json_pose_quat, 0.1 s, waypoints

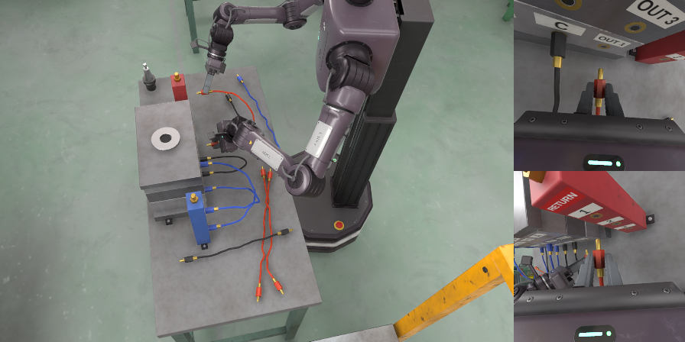R 525 -48 195, 28 62 -74, 20 -79 -58, 16. L 481 106 66, 50 -25 -83, 22 -89 40, 16. Base. Camera 300 1028 1348, 1 -53 -85, -100 -5 1
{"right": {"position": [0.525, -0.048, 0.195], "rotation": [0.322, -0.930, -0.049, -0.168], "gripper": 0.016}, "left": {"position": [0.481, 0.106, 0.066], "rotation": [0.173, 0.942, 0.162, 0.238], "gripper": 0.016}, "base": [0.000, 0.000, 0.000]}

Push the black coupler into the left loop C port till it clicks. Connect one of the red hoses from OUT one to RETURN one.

{"right": {"position": [0.545, -0.044, 0.196], "rotation": [0.319, -0.931, -0.050, -0.170], "gripper": 0.000}, "left": {"position": [0.499, 0.109, 0.067], "rotation": [0.171, 0.941, 0.167, 0.240], "gripper": 0.000}}
